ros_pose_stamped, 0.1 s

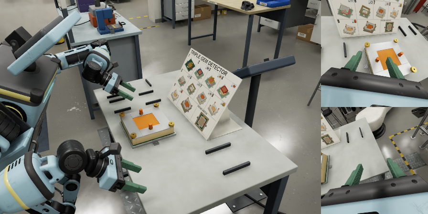R 524 -480 168, 76 9 -64, 12 -99 0, 70. L 515 63 149, 80 -14 -58, -17 -99 0, 70. Base. Camera 554 -1004 749, 7 84 -54, 99 -12 -5
right_pose: {position: {x: 0.5239, y: -0.4798, z: 0.1677}, orientation: {x: -0.904, y: -0.055, z: -0.424, w: 0.025}}
right_gripper: {position: 0.0699}
left_pose: {position: {x: 0.5148, y: 0.0632, z: 0.1489}, orientation: {x: 0.885, y: -0.074, z: 0.458, w: 0.039}}
left_gripper: {position: 0.0703}
base: {forward: 0.0000, left: 0.0000, turn_left: 0.000}

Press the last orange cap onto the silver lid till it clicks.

right_pose: {position: {x: 0.5239, y: -0.4798, z: 0.1676}, orientation: {x: -0.904, y: -0.055, z: -0.423, w: 0.024}}
left_pose: {position: {x: 0.5008, y: 0.0777, z: 0.1689}, orientation: {x: 0.886, y: -0.074, z: 0.457, w: 0.038}}
